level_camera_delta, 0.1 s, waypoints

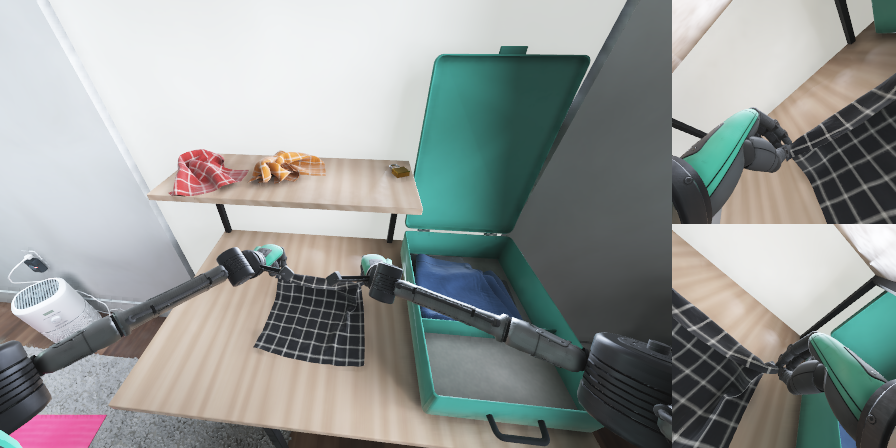R 84 570 449, 0 98 17, 4 -17 98, 0, tips 15 50 120, 23 58 126, 5 52 123, -13 51 122, -28 53 110. L -165 572 487, 3 98 17, -21 18 -96, 0, tips 15 -49 121, 21 -59 125, 4 -54 123, -13 -53 122, -28 -56 109. Base. Head 6 37. Camera 675, 0 63 78, 100 0 0

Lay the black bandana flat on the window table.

R490490460504501500500t503517490i497484493m500497498r500501500l500501500 L490490460500500500500t503484492i500514495m500504498r500499500l500499500 B500499500 E500501
